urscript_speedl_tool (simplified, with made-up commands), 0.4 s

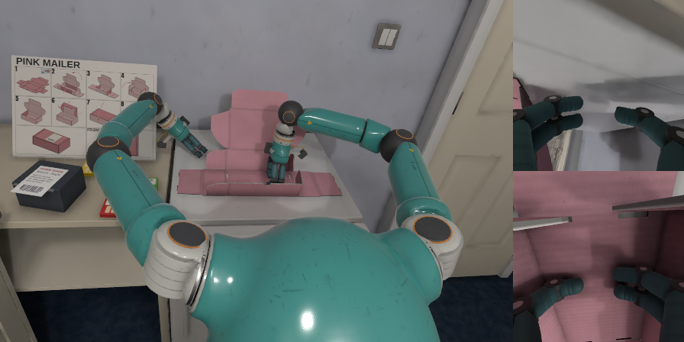R 111 623 881, -12 99 -5, 11 -4 -99, 33, tips 0 -25 130, 12 24 131, -12 25 131. L -125 607 1016, 61 74 26, -45 5 89, 35, tips 0 27 129, 12 -25 130, -12 -25 131. Base. Camera 627, 6 55 83, 99 -11 0

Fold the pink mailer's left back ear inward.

right: speedl(in_tool([0.000, 0.000, 0.000, 0.00, 0.00, 0.00]), a=5)
right: rq_move(185)
right: set_thumb([0.000, 0.000, 0.000])
right: set_index([0.000, 0.000, 0.000])
right: set_middle([0.000, 0.000, 0.000])
left: speedl(in_tool([-0.040, -0.122, 0.017, 0.49, -0.46, -0.10]), a=5)
left: rq_move(154)
left: set_thumb([0.000, 0.008, 0.005])
left: set_index([0.000, -0.010, 0.005])
left: set_middle([0.000, -0.010, 0.005])
set_base([0.000, 0.000, 0.000])
